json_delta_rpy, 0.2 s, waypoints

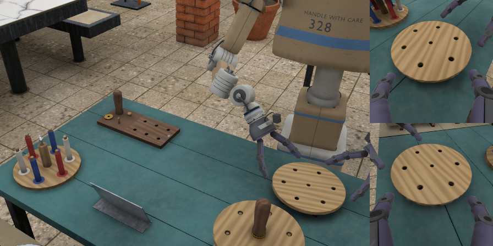R 473 -83 48, 39 66 -64, 86 -50 0, 126, tips 0 -74 146, 0 73 146. L 473 87 48, 38 -66 -64, -87 -50 0, 126, tips 0 74 146, 0 -73 147. Base. Camera 1369 -42 776, -77 -30 -57, -36 93 0

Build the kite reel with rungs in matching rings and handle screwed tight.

{"right": {"position": {"x": 0.1, "y": -0.2, "z": -9.5}, "rotation": {"roll": 0.0, "pitch": 0.0, "yaw": -0.1}, "thumb": {"thumb_x": 0.0, "thumb_y": 1.0, "thumb_z": 0.0}, "index": {"index_x": 0.0, "index_y": -0.1, "index_z": 0.1}}, "left": {"position": {"x": 0.1, "y": -0.3, "z": -10.5}, "rotation": {"roll": 0.0, "pitch": 0.0, "yaw": 0.1}, "index": {"index_x": 0.0, "index_y": -0.1, "index_z": -0.1}}, "base": {"forward": 0.1, "left": 0.2, "turn_left": 0.0}}
